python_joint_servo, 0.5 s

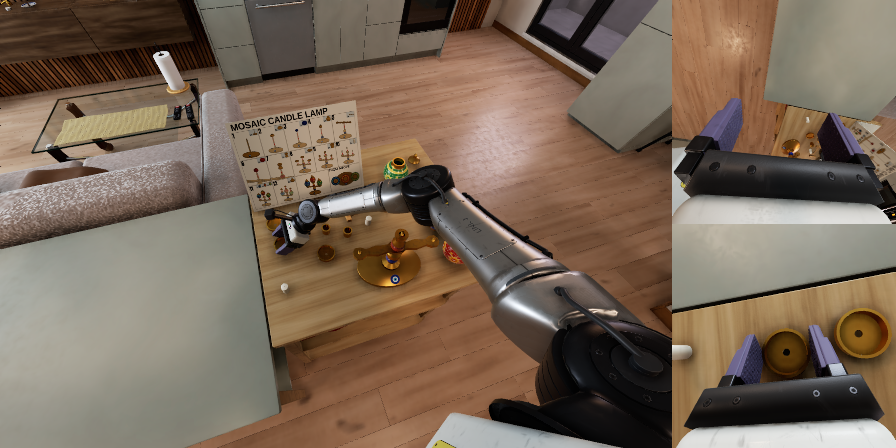R joints 65 34 -103 66 133 -26 109, 622 -172 28, 29 64 -71, 91 -41 0, 57. L joints 116 64 -96 118 108 -100 124, 420 311 445, 0 0 -100, 93 -36 0, 94. Torso joints 392. Base. Camera 212 -46 748, 40 -36 -84, -66 -75 0
right.servo_j([1.142, 0.602, -1.795, 1.150, 2.318, -0.449, 1.908])
right.gripper.move(0.057)
left.servo_j([2.029, 1.114, -1.679, 2.066, 1.893, -1.739, 2.169])
left.gripper.move(0.094)
torso.move(0.392)
base.move(0.000, 0.000, 0.000)

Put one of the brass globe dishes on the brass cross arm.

right.servo_j([1.312, 0.820, -1.902, 1.428, 2.293, -0.444, 2.002])
right.gripper.move(0.047)
left.servo_j([2.027, 1.115, -1.680, 2.069, 1.892, -1.737, 2.171])
torso.move(0.394)
